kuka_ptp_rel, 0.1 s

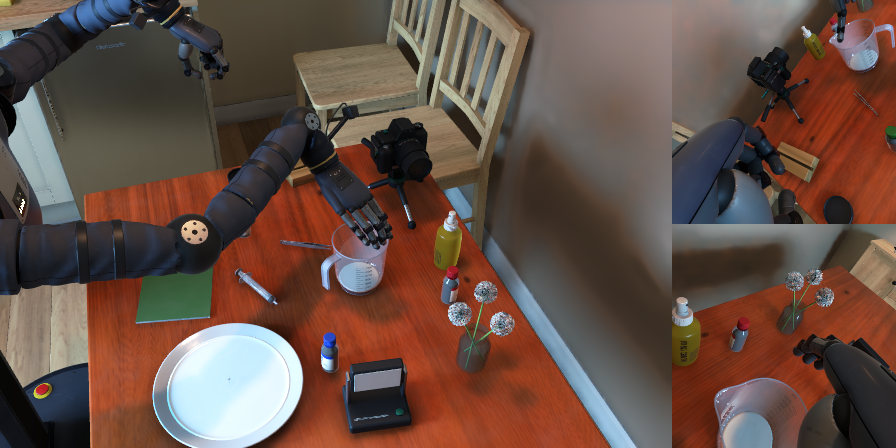R joints 76 3 -66 53 26 -101 109, 716 -89 924, 19 9 -98, 40 -92 0, 96, tips 15 -29 113, 21 123 114, 4 123 114, -13 123 111, -29 119 90. L joints 63 67 -36 117 82 -85 17, 490 291 1059, 0 0 -100, -91 42 0, 7, tips 18 -31 106, 18 -63 107, 6 -43 74, -10 -40 66, -21 -39 60. Torso joints 642. Base. Camera 407 -983 1782, 20 71 -68, 96 -28 -1

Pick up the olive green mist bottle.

R: PTP_REL {A1 0.37, A2 0.01, A3 0.19, A4 0.16, A5 0.09, A6 -0.43, A7 -0.21}
L: PTP_REL {A1 -0.03, A2 0.05, A3 0.02, A4 0.04, A5 0.02, A6 0.04, A7 0.00}
L: GRIP(6.8)
